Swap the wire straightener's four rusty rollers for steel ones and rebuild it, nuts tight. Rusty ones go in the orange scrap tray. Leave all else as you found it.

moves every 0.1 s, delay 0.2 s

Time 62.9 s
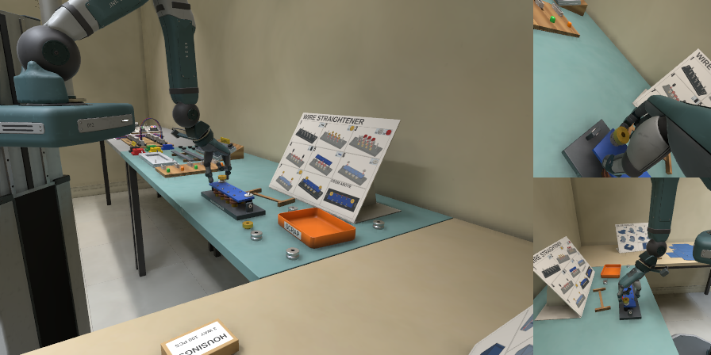C514 R463565516500600500573500568028t515518624i515579625m506543574e435425485

R489500495500499500500i501493500
R490500492i501491499
R493500489i501490499
R496500487500502501500i500489499
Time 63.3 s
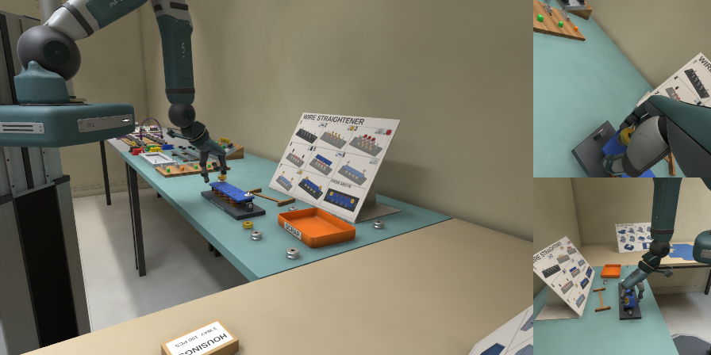C514 R459565516501600500571500570029t515518624i515581626m506543574e433425486

R500500487500503501500i499491499
R504500488500503500500i499497499
R507501490500503500500i498501500
R509501493500503500500i498504500
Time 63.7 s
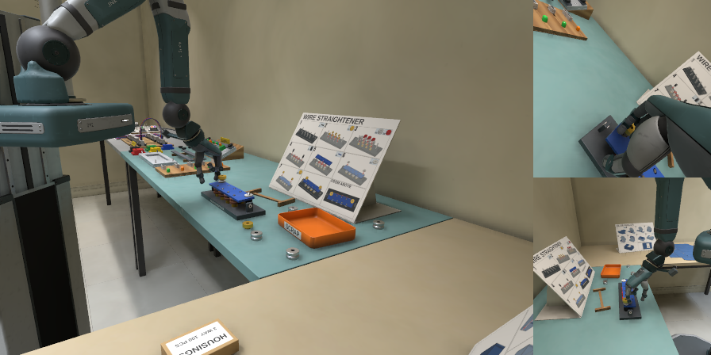C514 R456565512500600500572500569023t515518624i517570625m506543574e433425485

R511502495500503500500i498507501
R513502498i498509501
R513502501499502501500i498511501
R513501505i498514502
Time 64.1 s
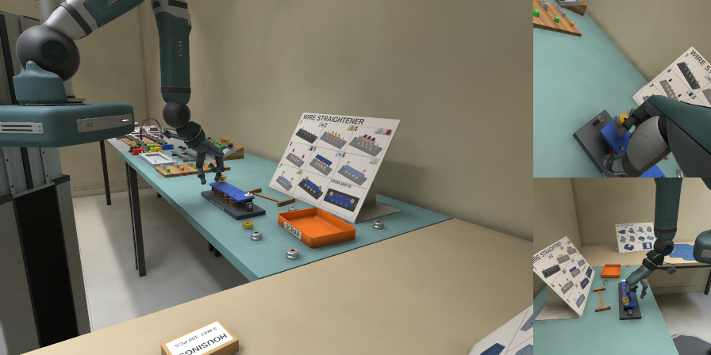C514 R459565509501600500574499567021t515518624i516565624m506543574e435425483

R511501508500501500500i498516502
R508501507i499516502
Ri500511500
hold
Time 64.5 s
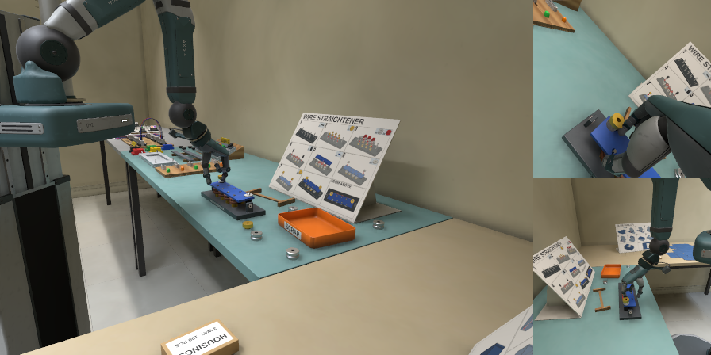C514 R463565510500600500576500565025t515518624i514573625m507543574e436425482

Ri501496500
R500500500i501493500
R500500500i501493500
Ri501494500
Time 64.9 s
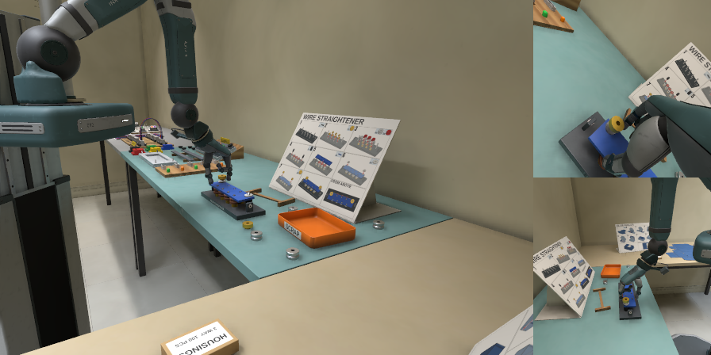C514 R464565511500600500576500565030t515518624i514583625m506543574e436425482

R500500503i501494500
R499499507500499500500i501494499
R498499509500498500500i501495499
R496499511500497500500i502495499
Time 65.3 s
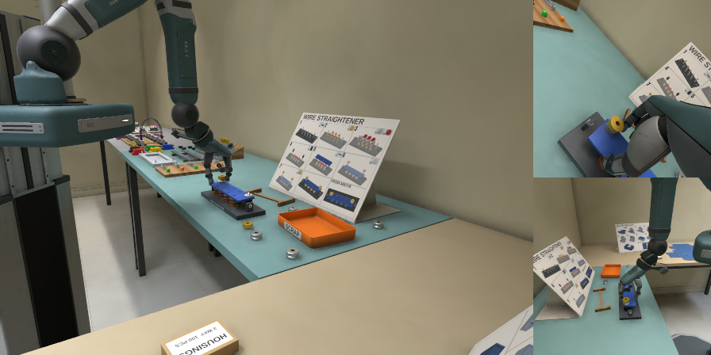C514 R464565511500600500576500565027t515518624i514577626m506543574e436425483

R493499510500497500500
R490499508500497500500i502494500
R488499505500497500500i502493500
R487500502500497500500i502492500
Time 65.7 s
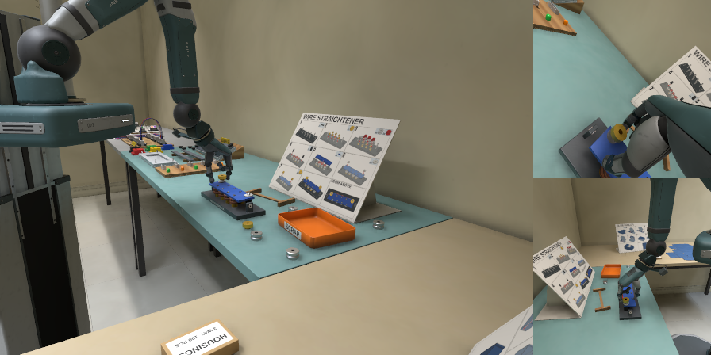C514 R464565515500600500574500567027t515518624i514577625m506543574e435425484

R488500498i501491499
R490500495500499500500
R492499492i499494499
R494500490
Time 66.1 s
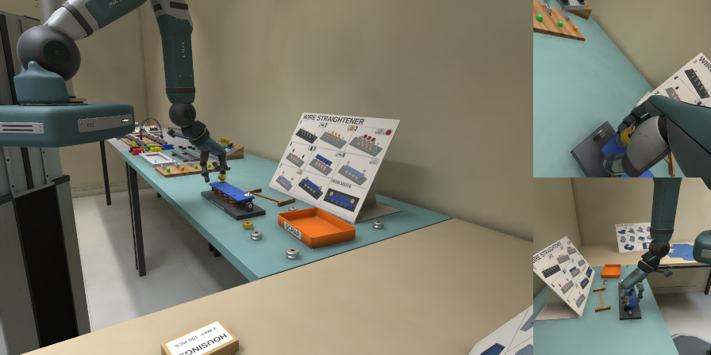C514 R459565516500600500571500570026t515518624i517575626m506543574e433425486

R497500490500502500500i499500500
R500500490i498502500
R502500491500502500500i498504500
R505501492500503500500i498505500
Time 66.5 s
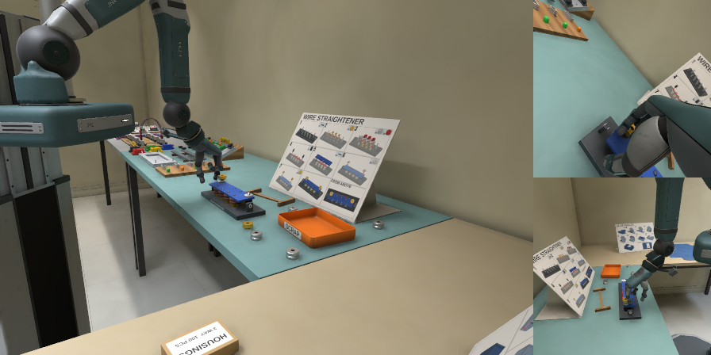C514 R456565513500600500571500570023t515518624i517569625m506543574e433424485

R507501493500503500500i498506500
R509501495500503500500i498507501
R511501498i499508501
R512501501499502501500i499510501
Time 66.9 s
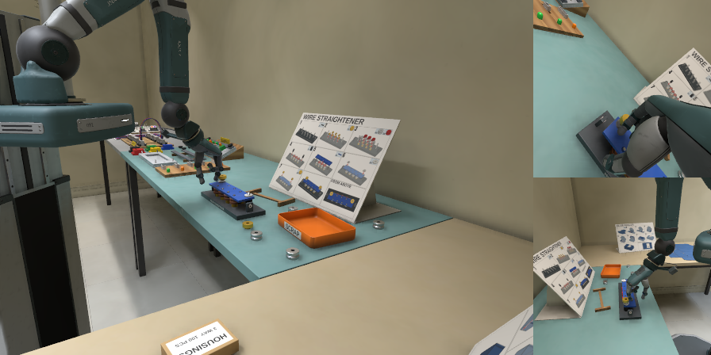C514 R457565509501600500574499568023t515518624i515569624m507543574e434424484

R512501504i500510501
R511501507i500512501
R508501510
R505500510500499500500
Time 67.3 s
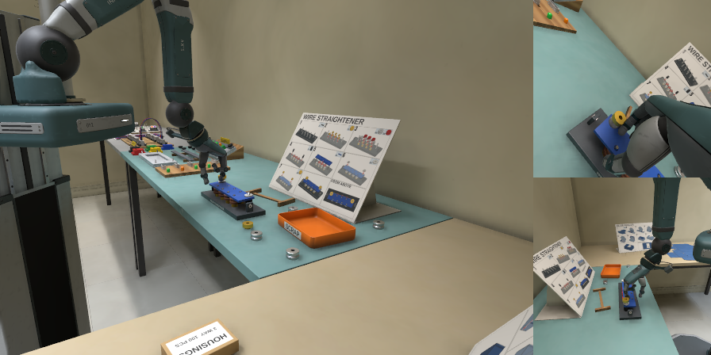C514 R461565508500600500576500565023t515518624i514570625m507543574e436424482

R506499509i501500500
R510498509t500502500i501502500
R506498512500499500500t500506500i501496500m500500499
R500497514500497500500t501509499i501492500m500500497
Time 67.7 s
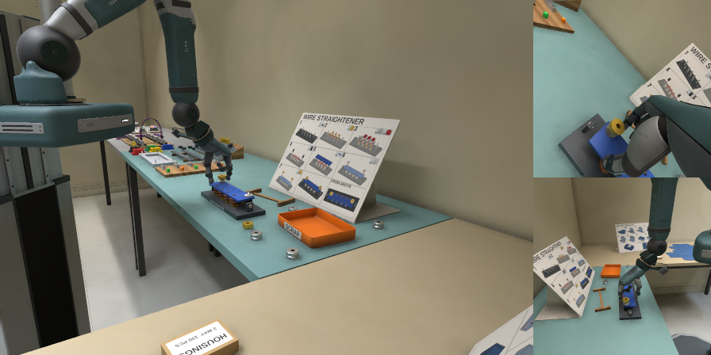C514 R464565512500600500575500566029t515518624i514581626m506543574e436425483

R497498510t500499500i500495500m499500500
Rt500497500m500500501
Ri500498500
hold
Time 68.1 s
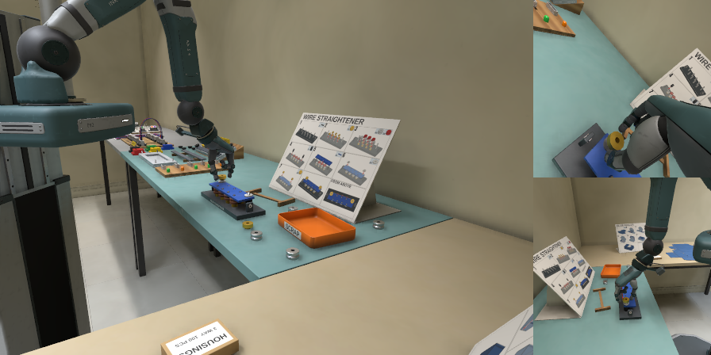C514 R465564517500600499574501568020t516524624i516576626m506543572e434425484

Rt500504500i500495500
Rt500505500i500495500
Ri500495500
Rt500504500i500494500
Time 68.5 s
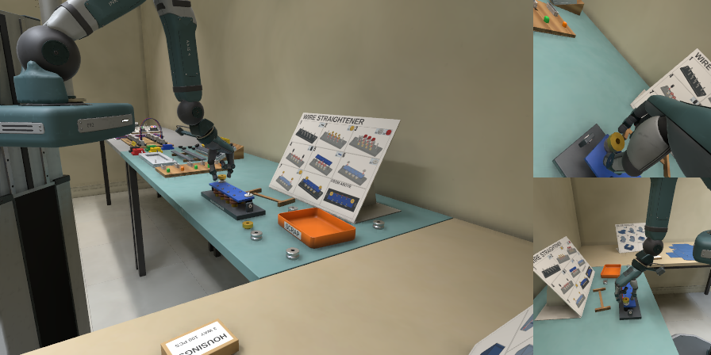C514 R465564518500600500574500568022t515521624i515573626m506543574e434425484

Rt500504500i500494500
Rt500504500i500494500
Rt500504500
Rt500502499i500496499
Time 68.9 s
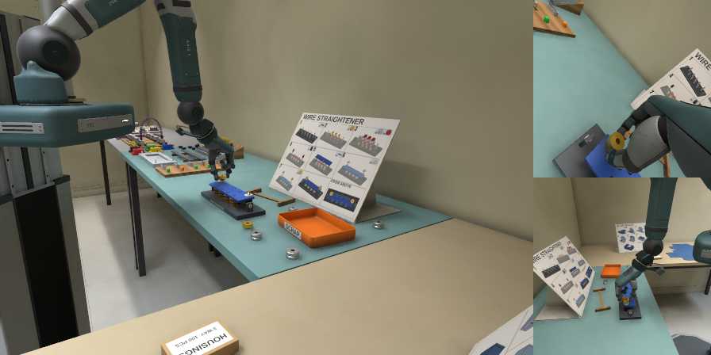C514 R465564517500600500574500568014t515526624i516567626m507543574e434425484

Rt500506498i501493497m500500498
Rt500507498i501491497m500500497
R499499500t500508498m500500497
R499496500m500500497
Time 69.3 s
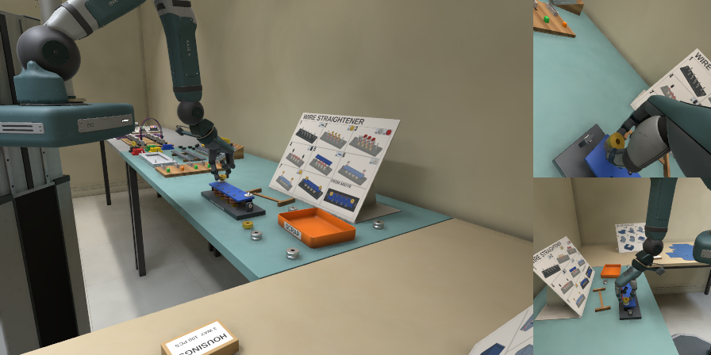C514 R466564518500600500574500568011t515528624i515565625m507543573e434425484

R500493500m500500497
R500490500m500500497
R500489500
R500492500m500500497
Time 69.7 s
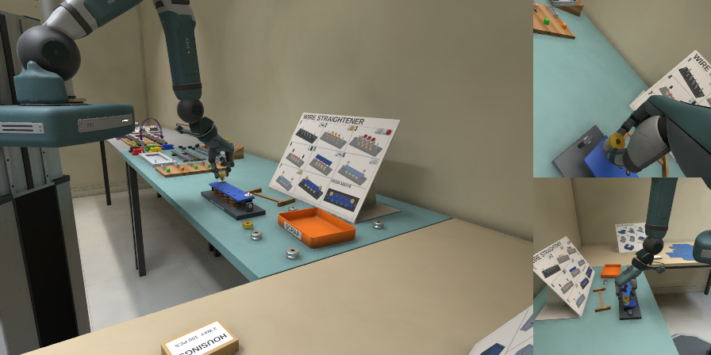C514 R465562518500600500574500568011t515528624i515565625m507544569e434424483

R500496500
Rm500500497
hold
R499500500t501507498m500501498
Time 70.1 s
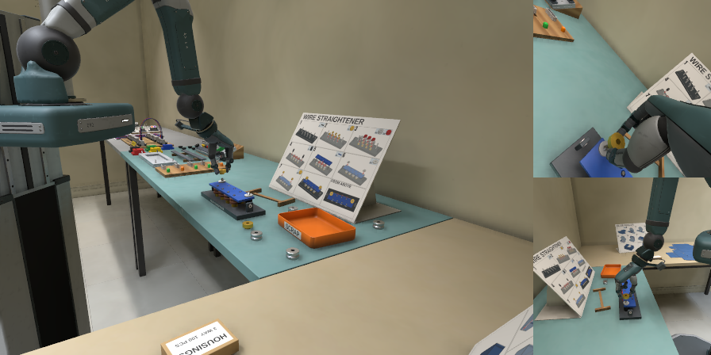C514 R465559518500600500574500568011t515528624i515565625m507544565e432421482

R494500503500498500500
R487500508500496500500
R477500514500493500500
R468500520500490500500
R463504523501489500500
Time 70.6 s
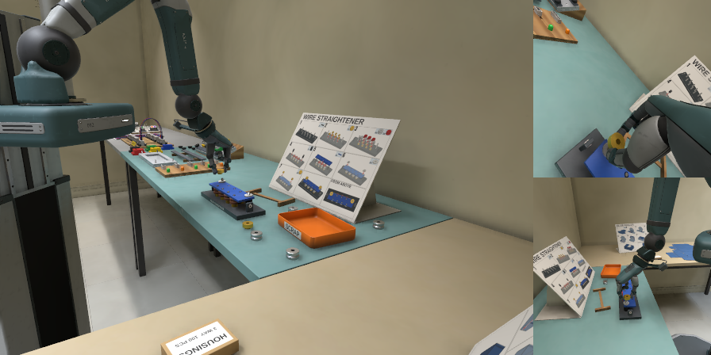C514 R463559519500600500572501570012t515528624i515564625m507545564e431421483

R462510522501489500500
R468519518500491500500
R477527514500493500500
R486531509500496500500
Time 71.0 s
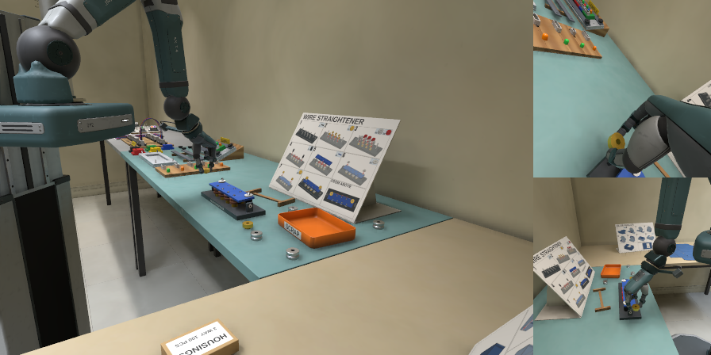C514 R449561528500600500560500580012t515528624i515564625m507545564e425422490

R493530505
R496524502
R498516501t501506499i501494499m500500499
R499508500500500500500t500502500i500498500
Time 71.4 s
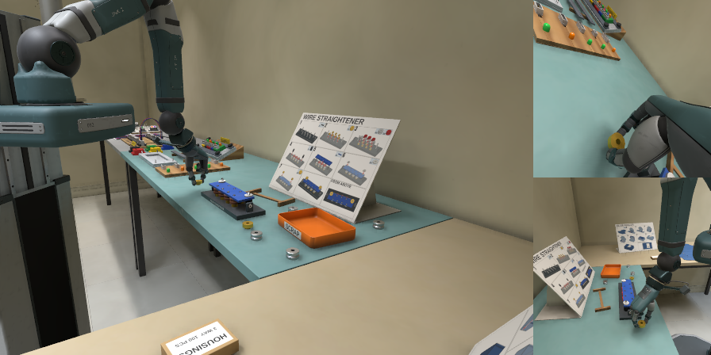C514 R443574532500600500555500584012t515528624i515564625m507545564e426433499

R500503500t500499500i500501500m500500501
Rt500497500i500503500m500500501
Rt500497500i500503500
hold
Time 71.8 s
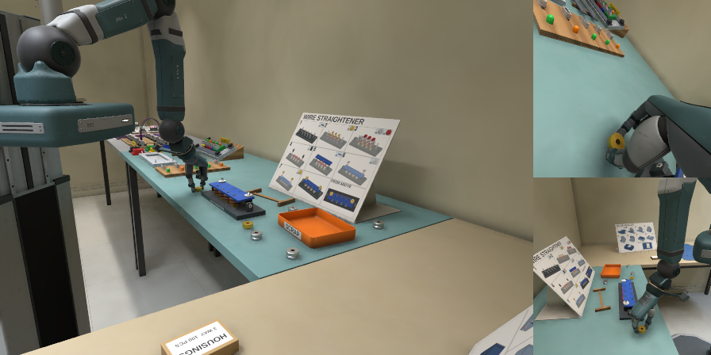C514 R442578532500600500554500584013t515527624i515565626m507545563e427438502

Ri500502500m500499503
R500499499t500496500i500504500m500500506
R500491499t500494500i500506500m500499507
R500482499m499500506
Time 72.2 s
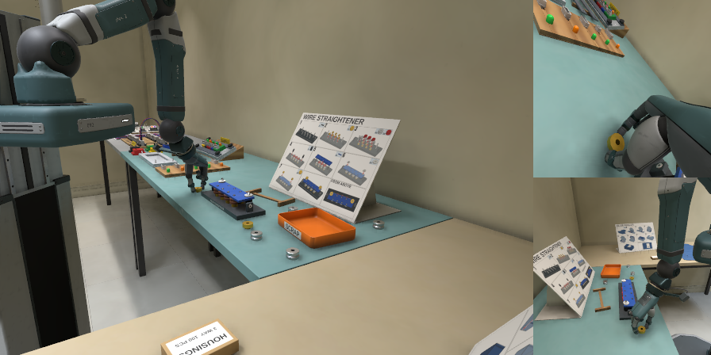C514 R442578532500600500554500584017t515525624i515568626m507544564e427438502

R503472497501501500500i500503500m499500504
R508465492501503500500m500500503
R516466483501506499500m500500502
R523472473501509499500
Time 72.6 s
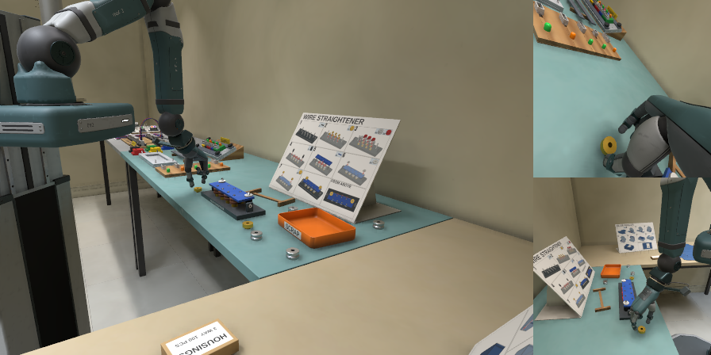C514 R443571532500600500555500583025t515519624i515574626m506544572e425431498

R530483466501511499500
R535493462501513498500
R537499460502514498500
R537500459502515498500
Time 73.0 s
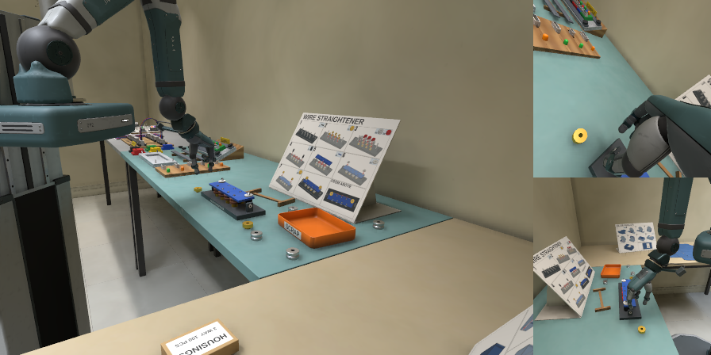C514 R451560522502600502565497576026t515519624i515575626m506543574e426420487

R536501459501514498500
R534501461501513497500
R527503470501510498500
R518506480500507499500
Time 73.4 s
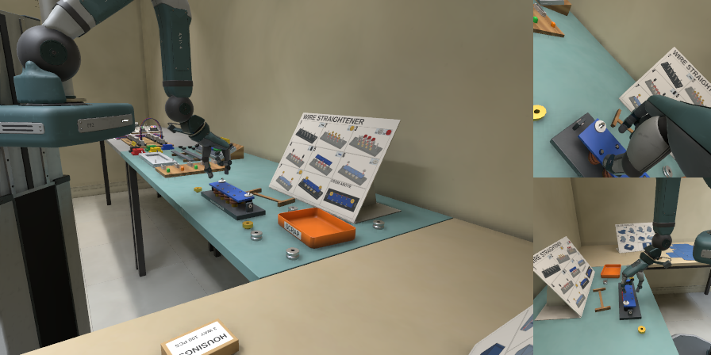C514 R466559505505600504579494561026t515519624i515575626m506543574e435421477

R509505489
hold
hold
hold
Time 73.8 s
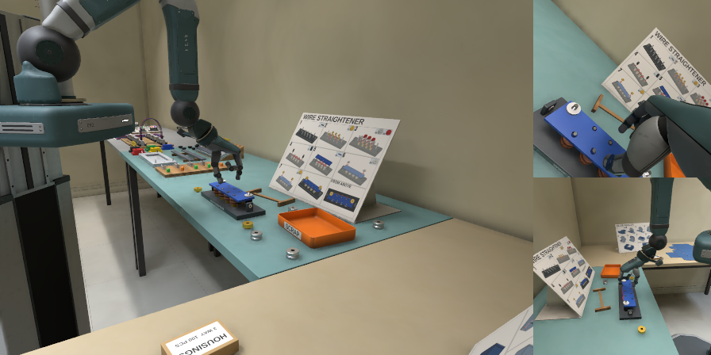C514 R474561496507600504585492552026t515519624i515575626m506543574e441423472

hold
Rt500497501i501504501m500500504
R500500500t500488502i502513502m499502519
Rt500478501i505523501m498522541
Rt500475498i506525497m500547545
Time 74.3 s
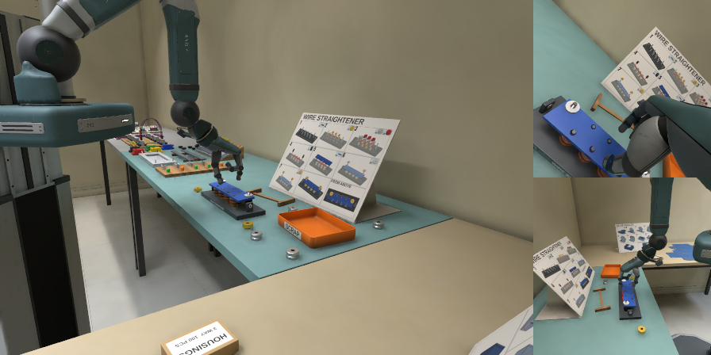C514 R474561496507600503585492552029t515517625i516577626m506543577e441423472

Rt500481497i507517497m501559530
Ri504509498m502538510
Rm501521500
hold
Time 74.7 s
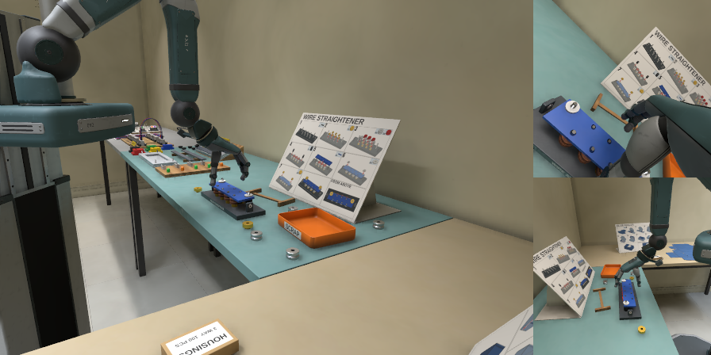C514 R474561496507600503585492552094t515490624i523605625m506594626e441423472

hold
R500504500t500504501i500495501m500495500
R500508500t500511501i500487501m500488500
R501510500t500515501m500488500
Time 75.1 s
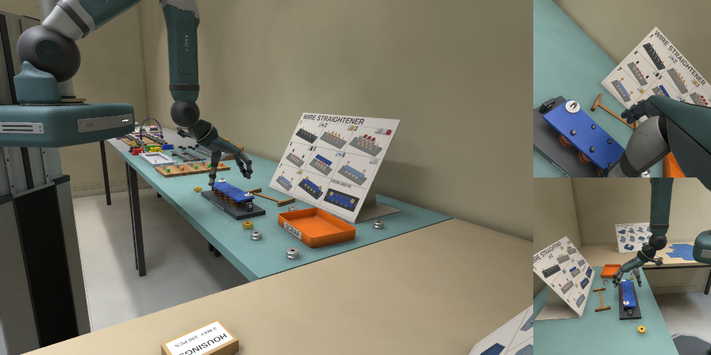C514 R474561496507600503585492552096t515488623i523605625m506606625e441423472

R501510500t500513500m500488500
R500510500t500510500i501493499m500495500
R499509500i500497500m500495500
R499509499i500496500m500496500
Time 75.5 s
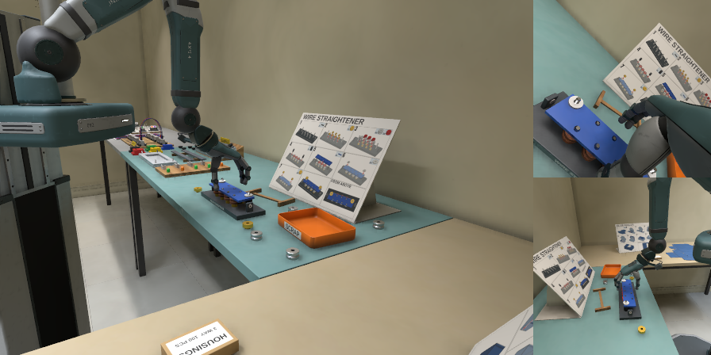C514 R474565496507600503585492552072t515504624i523592626m506591625e444427474

R500509499t500502500i500501500m500499500
Rt500506500i500498500m500498500
R501502500t500501500i500500499
R500500500t501505500i500497500m500496500
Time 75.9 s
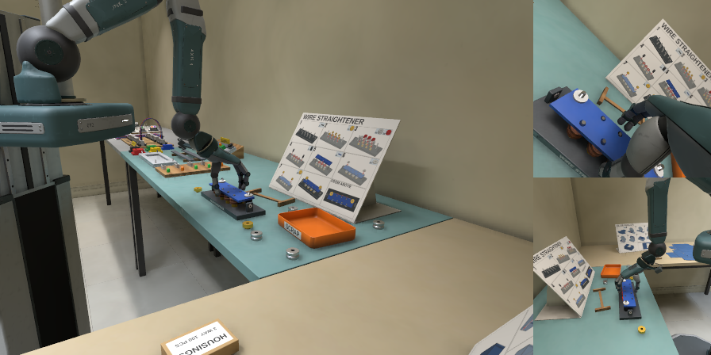C514 R474569496507600503585492552064t515508624i524588626m506587625e446431475

Rt500497500i500499500m500499500
Rt500504500i500494500m500495500
Rt500504500m500495500
Rt500504500i500495500m500495500
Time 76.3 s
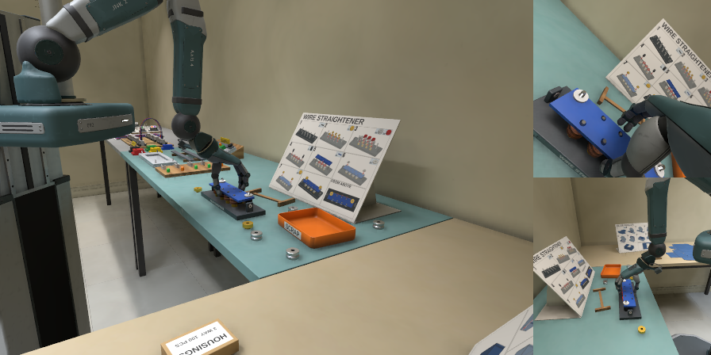C514 R474569496507600503585492552059t515511625i524586625m506585625e447431475

Rt500504500i500495500m500495500
Rt500504500i500495500m500495500
Rt500499500i500495500m500495500
Rt500504499i500498500m500498499
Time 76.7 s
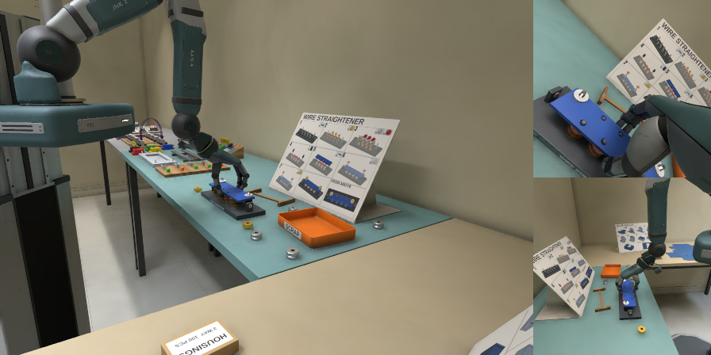C514 R474569496507600503585492552049t515515625i524579625m506578625e447431475

Rt501516497i499494499m500494498
Rt502527494i499489498m500489496
Rt502529493i499487497m500487496
Rt502529493i499485497m500485496
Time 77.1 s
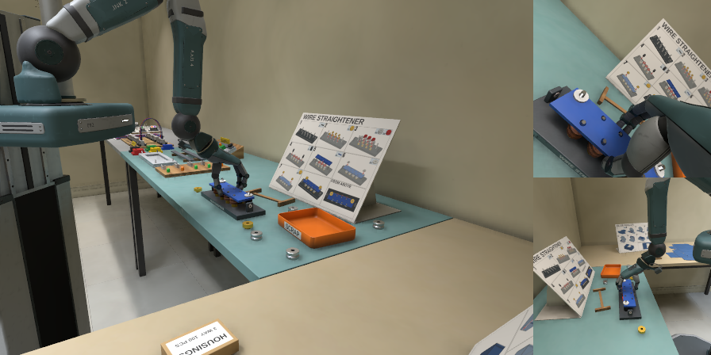C514 R474569496507600503585492552046t515517624i523577625m506577625e447431475

R500497500499500502500
R501494500498500504500
R501492500498500504500
R500491500498500503500
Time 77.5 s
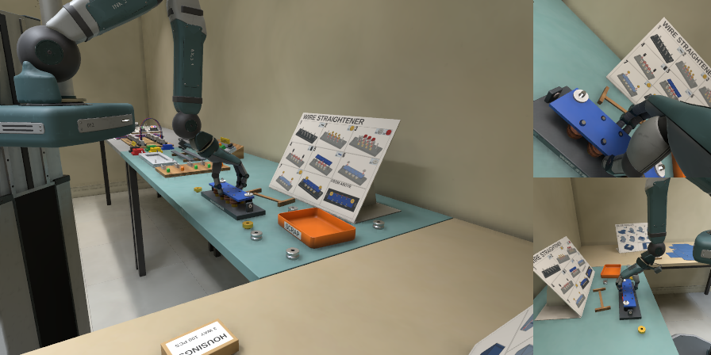C514 R474569496505600502585494552044t515517624i524576625m507576625e446430475

R500489500
R499488500
R500486500
R500485500
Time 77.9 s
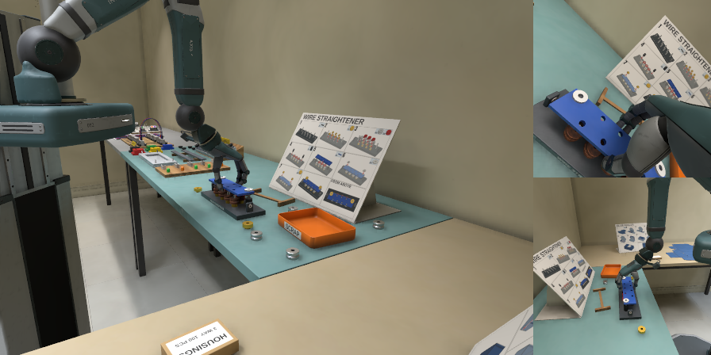C514 R474565496502600500586498552044t515517624i524576625m507576625e443426473

R500490500
hold
hold
R500499500
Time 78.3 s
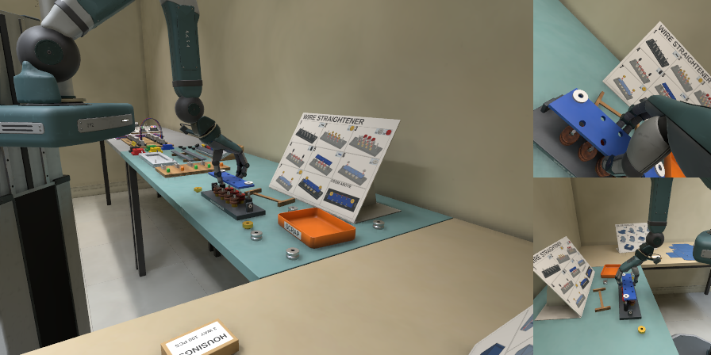C514 R474560496502600500586498552044t515517624i524576625m507576625e440421471

R501499501
R506499503
R512500507
R520500511t503530492
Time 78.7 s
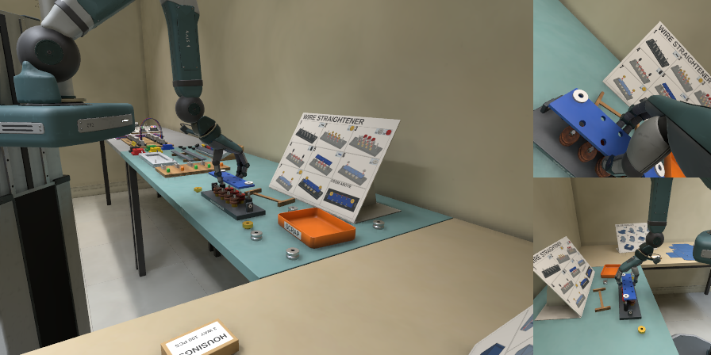C514 R474560496502600500586498552044t515517624i524576625m507576625e440421471

R527499515
R536499520
R542501523500501500500
R542506524
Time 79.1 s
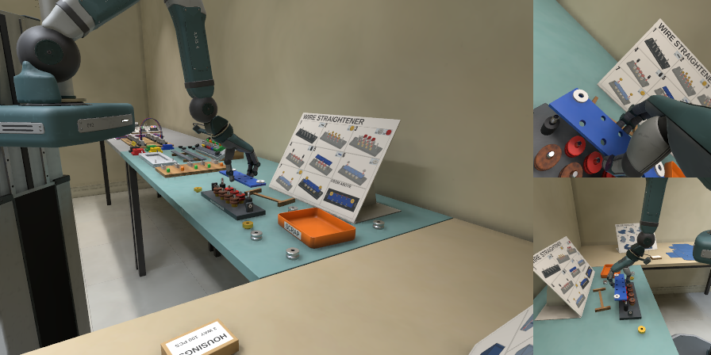C514 R484560501502600500586498552044t515517624i524576625m507576625e441423472

R538512521
R527520515
R515527508
R506526503
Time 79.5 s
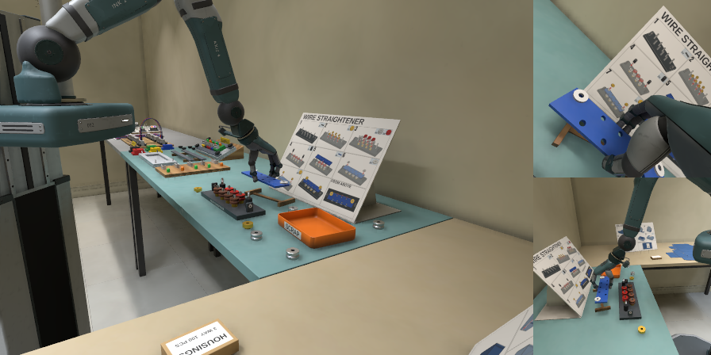C514 R501564511501600500586499551044t515517624i524576625m507576625e446430475

R501521500
R500515499
R499510499
R500505500
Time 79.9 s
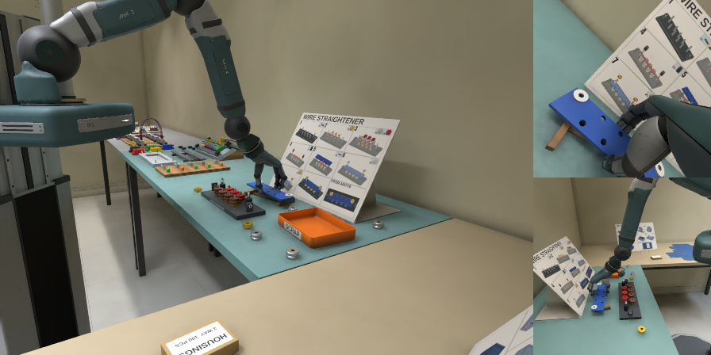C514 R504575512501600500586499551044t515517624i524576625m507576625e452440478

Rt502523495i499489498m499489497
Rt501508499i500496499m500496499
Rt500499500i500501500m500501500
Rt500497500i500503500m500503500
Rt500496500i500505500m500505500
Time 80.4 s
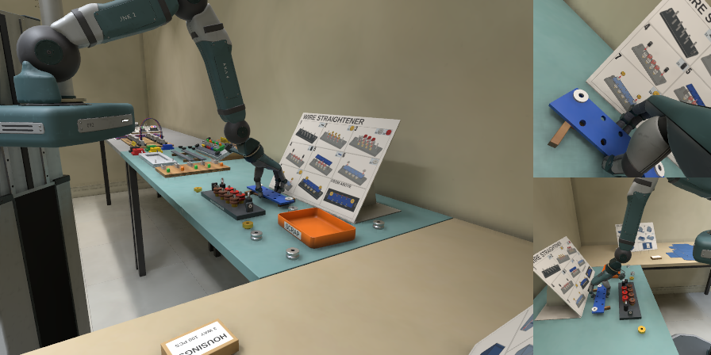C514 R504577512502600500586498551046t515516624i524577625m507577625e453442478

Rt500492500i500509500m500508500
Rt500494500i500505500m500505500
Rt500497500
hold
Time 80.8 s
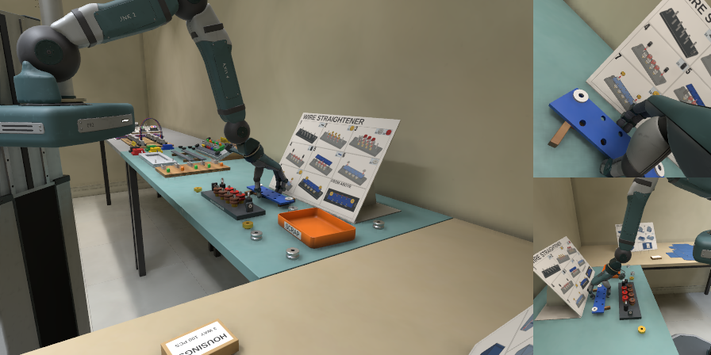C514 R504577512502600500586498551059t515510624i524584625m507584625e453442478

Rt500501500
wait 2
R500495500t500498500i500501500m500502500
R500488500t500498500
R499481500
R499478499
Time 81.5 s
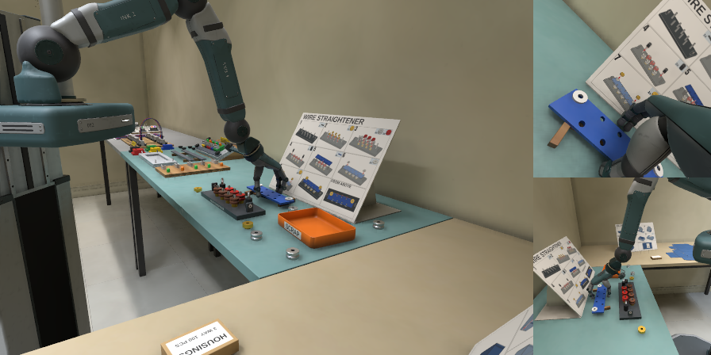C514 R504576512502600500586498551061t515509624i524585625m507585625e453442478

R500480500
R500484500
R500492500
R500497500
